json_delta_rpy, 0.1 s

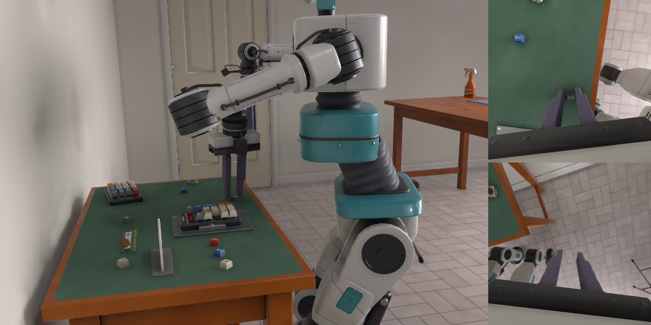R 327 -411 912, 0 0 -100, -9 -100 0, 33. L 319 13 804, 8 -12 -99, -82 -57 0, 26. Base. Camera 71 1297 1181, 16 -96 -22, -99 -16 -4

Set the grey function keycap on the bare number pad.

{"left": {"position": {"x": 0.3, "y": 0.0, "z": -1.0}}}
